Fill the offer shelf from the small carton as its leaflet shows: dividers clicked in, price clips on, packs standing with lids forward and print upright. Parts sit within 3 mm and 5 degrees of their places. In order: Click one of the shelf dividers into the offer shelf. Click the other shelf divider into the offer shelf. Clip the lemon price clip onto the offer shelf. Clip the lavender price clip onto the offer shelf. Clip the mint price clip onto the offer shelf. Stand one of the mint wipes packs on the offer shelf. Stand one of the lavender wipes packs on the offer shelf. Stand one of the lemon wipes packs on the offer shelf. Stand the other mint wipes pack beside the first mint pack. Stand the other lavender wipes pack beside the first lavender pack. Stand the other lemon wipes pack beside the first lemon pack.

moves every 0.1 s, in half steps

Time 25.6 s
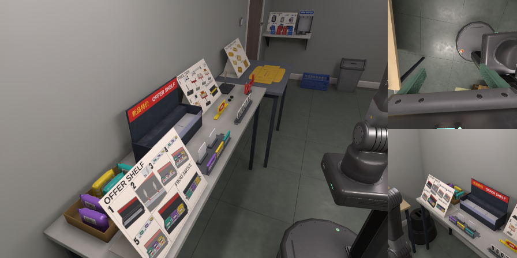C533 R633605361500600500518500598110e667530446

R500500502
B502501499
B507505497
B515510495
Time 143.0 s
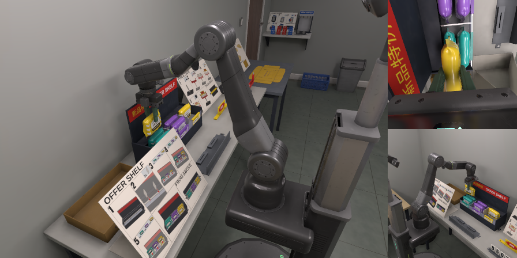C533 R446638484500600499591500458029e513542431

R559500588
R559500590
R559498590
R559500588
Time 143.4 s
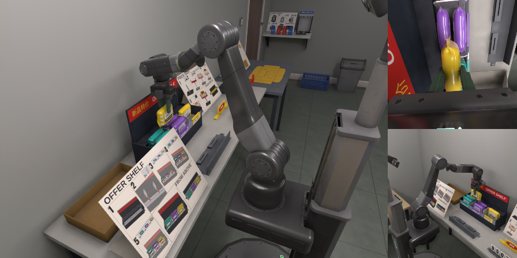C533 R459638504500600499591500458029e515543440

R559500588
R559498588
R559498588
R559498588
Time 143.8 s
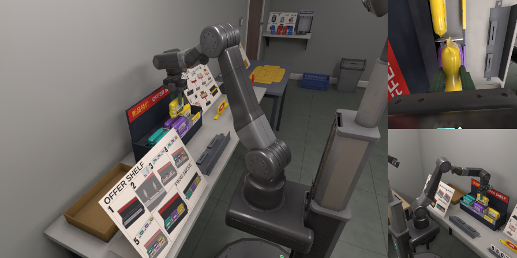C533 R472638524500600499591500458029e517546451

R558500586
R557500584
R551504574
R540508559
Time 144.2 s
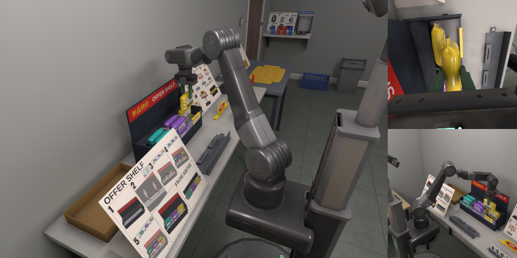C533 R484639543500600499591500458029e520552462

R525514535
R512516514
hold
R501500497
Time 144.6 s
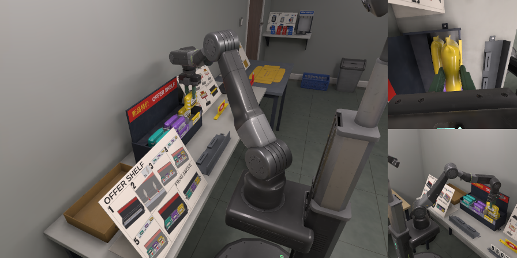C533 R487643548500600499591500458029e520554466

hold
hold
hold
hold
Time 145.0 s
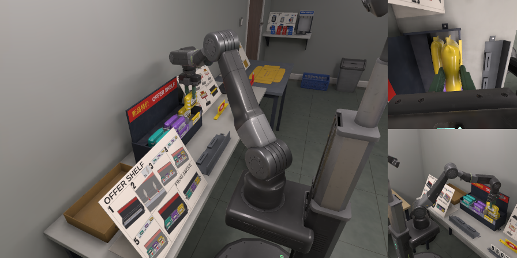C533 R487643548500600499591500458029e520554466

R500496494
hold
hold
R500498496
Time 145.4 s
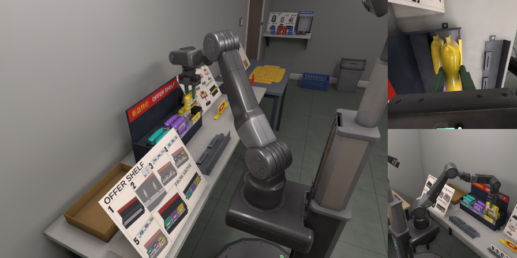C533 R487643547500600499591500458029e520554466

hold
hold
hold
R503520497
R503542497
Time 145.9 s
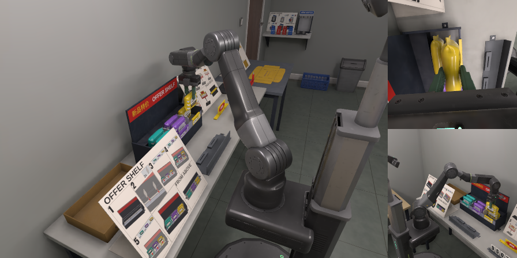C533 R487644547500600499591500458029e520554466

R501558497
R501560497503500501500
R501556497
R501544497
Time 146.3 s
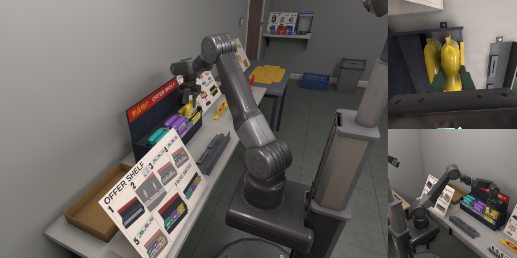C533 R487656547500600500591500458029e517558469

R499534498
R499526498
R497518499
R497514499500500500511
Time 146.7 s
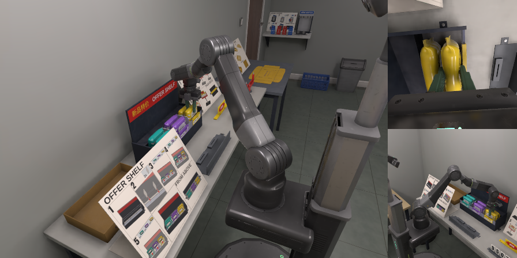C533 R487664547500600500591501458028e516560471

R499510498
hold
R500502496
hold
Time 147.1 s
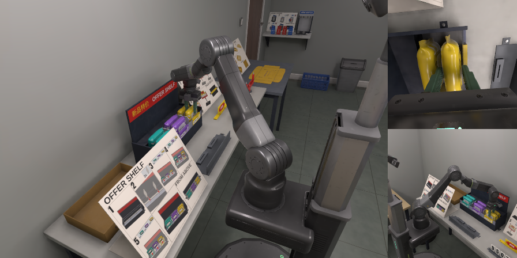C533 R486665548499600501591501458039e516560472

hold
hold
hold
R503504497
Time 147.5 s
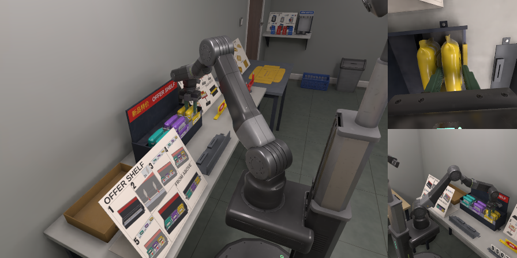C533 R486665547499600501591501458039e516560472

hold
hold
hold
R499504498
R500504500497500497487
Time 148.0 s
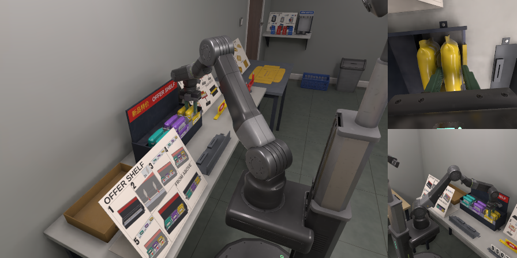C533 R487665548499600501591501458039e516560472

R500504500
hold
hold
hold
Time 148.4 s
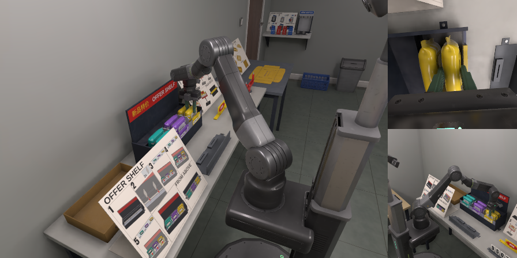C533 R486665548500600500591500458031e516561472

hold
R501502497
R501498497
R501494497
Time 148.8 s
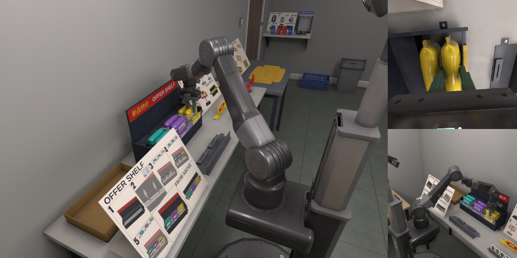C533 R487664548500600499591500458028e516561472

R500494494
R501498491
R501504493
R500506496
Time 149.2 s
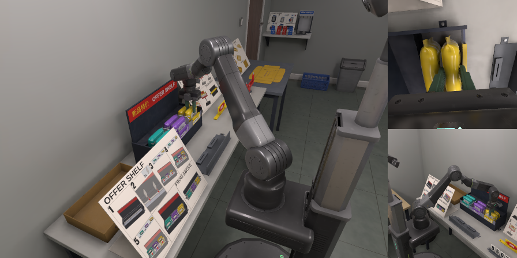C533 R487664547500600499591499458028e516561472

R501506497
R501506497500500500511
hold
hold
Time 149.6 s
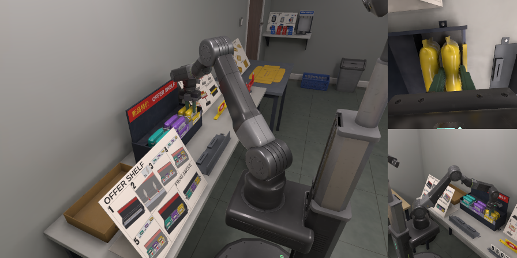C533 R487665547500600500591500458028e516561472

hold
hold
hold
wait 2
R502502495
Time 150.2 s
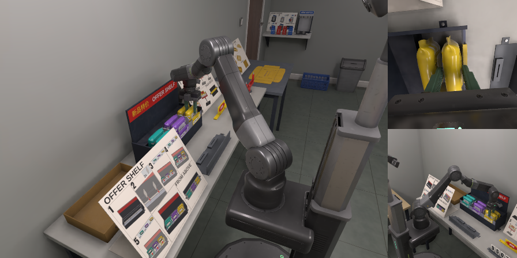C533 R487665547500600500591500458039e516561472

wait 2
R501504497
hold
R501500497
R501482497
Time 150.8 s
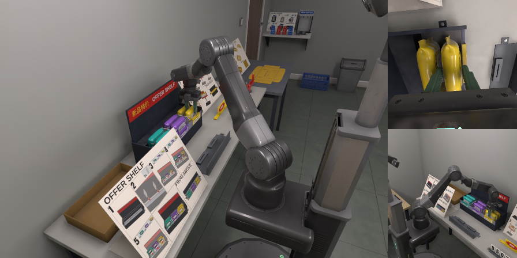C533 R487664547500600500591500458039e516561472

R501462497
R502444495501494497500
R509432490501488497540
R526424474500480500540
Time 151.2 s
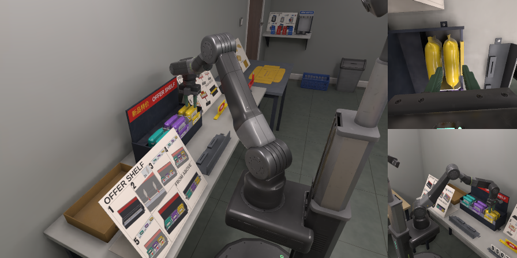C533 R487654546501600500592499462039e518556468

R547424457498474501540
R562434441500470500540
R571446436500470500540
R574454432500470500540
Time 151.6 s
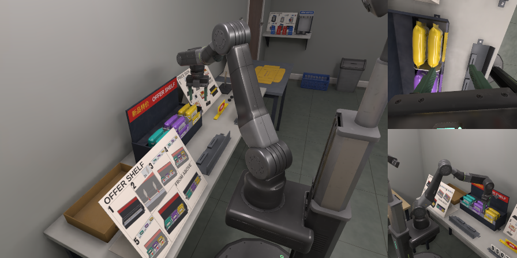C533 R500640535501600500598499482078e528544455

R574460432500468500532
R575466430499468498500
R577470431497470499500
R567476437497474499500
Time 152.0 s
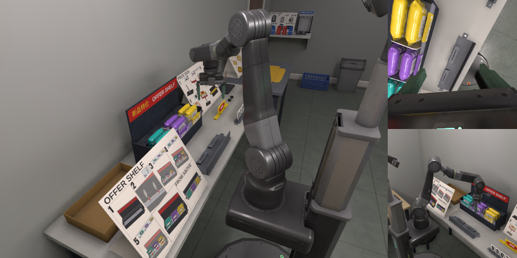C533 R514633523501600500600499503110e540536440

R556484448500480500500
R538490462500486500500
R525492477499490498500
R511496489
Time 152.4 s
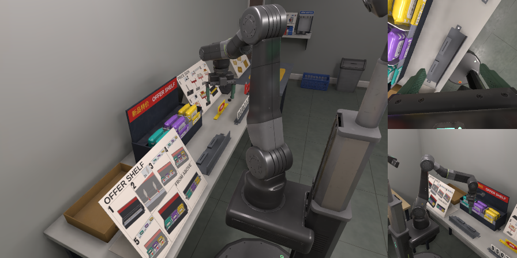C533 R525630513500600500598500518110e546532431

hold
R501500497
hold
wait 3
R500500500
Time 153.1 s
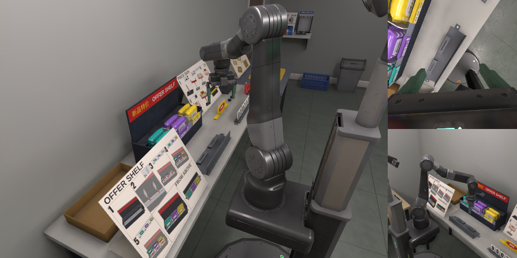C533 R526630512501600500598499519110e546532431

hold
hold
R499498498
hold
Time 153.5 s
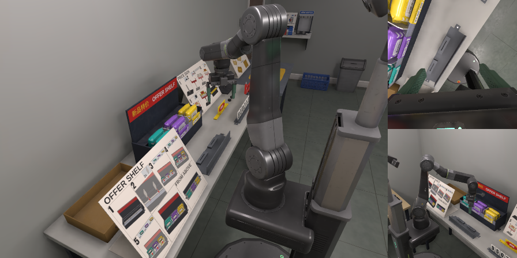C533 R525630513501600500598499519110e546532431

hold
hold
hold
hold
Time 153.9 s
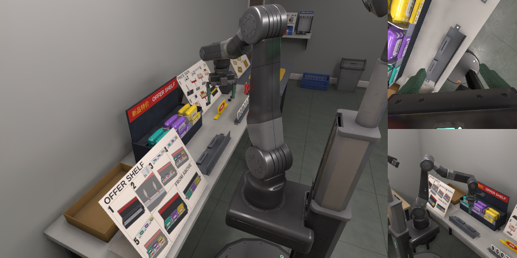C533 R525630513501600500598499519110e546532431

done
